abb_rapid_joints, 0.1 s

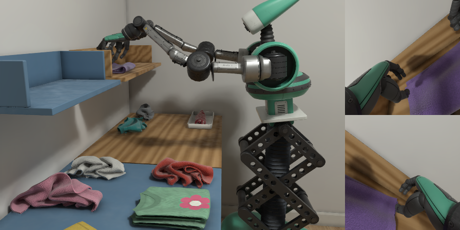R joints 99 3 -38 35 25 -63 21, 796 -115 423, 37 2 -93, 93 -1 37, 35, tips 15 22 124, 24 72 125, 6 72 125, -10 40 66, -22 40 59. L joints 93 7 -36 51 22 -73 23, 765 119 417, 34 2 -94, -94 0 -34, 35, tips 15 -22 124, 24 -72 125, 6 -71 125, -10 -40 66, -21 -39 59. Torso joints 238. Base. Camera 243 1557 511, 15 -96 -23, -99 -15 0
T_ROB_R: MoveAbsJ [99.3,3.1,-38.3,35.1,25.4,-62.7,21.0], vmax, fine, tool0;
T_ROB_R: g_MoveTo 34.5;
T_ROB_R: Set_thumb [15.2,22.1,124.4];
T_ROB_R: Set_index [23.7,71.6,125.1];
T_ROB_R: Set_middle [6.3,71.8,125.1];
T_ROB_R: Set_ring [-10.1,40.2,65.7];
T_ROB_R: Set_little [-21.9,39.9,58.7];
T_ROB_L: MoveAbsJ [92.9,7.1,-36.0,51.0,21.8,-73.1,23.1], vmax, fine, tool0;
T_ROB_L: g_MoveTo 34.5;
T_ROB_L: Set_thumb [14.6,-21.9,124.2];
T_ROB_L: Set_index [23.6,-71.5,124.9];
T_ROB_L: Set_middle [6.1,-71.4,125.1];
T_ROB_L: Set_ring [-9.7,-40.0,65.8];
T_ROB_L: Set_little [-21.3,-39.1,59.4];
Set_torso [237.8];
Set_base [0.0,0.0,0.0];

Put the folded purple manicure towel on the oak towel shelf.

T_ROB_R: MoveAbsJ [99.3,4.8,-37.9,40.5,25.5,-67.2,21.8], vmax, fine, tool0;
T_ROB_R: g_MoveTo 34.6;
T_ROB_R: Set_thumb [15.2,21.7,124.6];
T_ROB_R: Set_index [23.2,71.8,125.1];
T_ROB_R: Set_middle [6.5,72.2,125.0];
T_ROB_R: Set_little [-21.0,38.9,59.6];
T_ROB_L: MoveAbsJ [94.3,8.8,-37.3,54.8,23.9,-76.9,24.2], vmax, fine, tool0;
T_ROB_L: g_MoveTo 33.8;
T_ROB_L: Set_thumb [14.6,-22.6,124.2];
T_ROB_L: Set_index [23.5,-72.0,125.1];
T_ROB_L: Set_middle [6.2,-71.7,124.9];
T_ROB_L: Set_ring [-9.8,-40.0,65.8];
T_ROB_L: Set_little [-21.1,-39.1,59.5];
Set_base [0.1,-0.1,0.0];
